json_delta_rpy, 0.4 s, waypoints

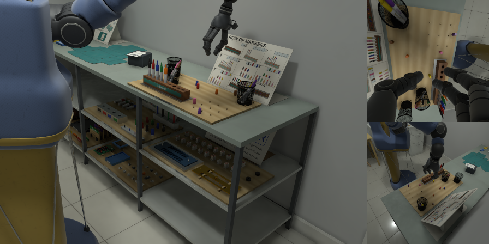R 372 -814 1053, -1 23 -97, -58 79 19, 32, tips 0 -22 177, 15 45 178, -15 21 178. Base. Camera -1261 -479 1462, 90 -11 -43, -10 -99 4

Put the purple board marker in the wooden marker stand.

{"arm": {"position": {"x": -56.3, "y": -145.2, "z": -31.3}, "rotation": {"roll": 9.9, "pitch": 4.5, "yaw": -9.5}, "thumb": {"thumb_x": 0.0, "thumb_y": 0.6, "thumb_z": 0.2}, "index": {"index_x": 0.0, "index_y": 0.0, "index_z": -0.1}, "middle": {"middle_x": 0.0, "middle_y": -0.6, "middle_z": 0.3}}, "base": {"forward": 0.0, "left": -0.1, "turn_left": 0.0}}
